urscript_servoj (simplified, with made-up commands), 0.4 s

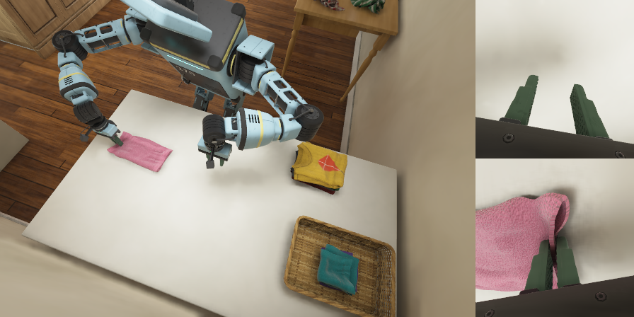R joints 113 48 -101 101 94 -65 48, 503 -204 17, -1 25 -97, 5 -97 -25, 7. L joints 128 62 -91 119 98 -94 64, 436 288 176, 1 0 -100, 12 -99 0, 40. Torso joints 393. Base. Camera 776 510 969, -43 -17 -88, -45 89 5
right: servoj([1.9694, 0.8398, -1.7712, 1.7675, 1.6353, -1.1283, 0.8315])
right: rq_move(239)
left: servoj([2.2283, 1.0786, -1.5828, 2.0828, 1.7031, -1.6487, 1.1253])
left: rq_move(163)
set_torso([0.393])
set_base([0.000, 0.000, 0.0000])

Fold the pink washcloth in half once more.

right: servoj([1.9857, 0.8379, -1.7610, 1.7841, 1.6440, -1.1546, 0.8512])
